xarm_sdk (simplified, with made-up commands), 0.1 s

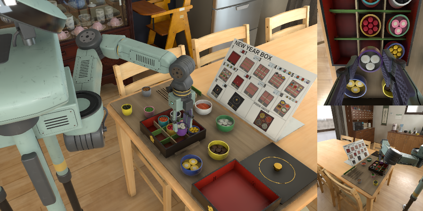R 575 70 822, 1 0 -100, 97 23 1, 45. Base. Camera 241 -670 1523, 25 76 -60, 94 -34 -3
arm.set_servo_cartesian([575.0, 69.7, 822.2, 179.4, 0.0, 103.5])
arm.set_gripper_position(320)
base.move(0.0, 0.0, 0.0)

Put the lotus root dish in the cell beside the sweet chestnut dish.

arm.set_servo_cartesian([575.0, 69.7, 820.2, 179.4, 0.0, 103.5])
arm.set_gripper_position(266)
base.move(-0.1, 0.0, 0.0)
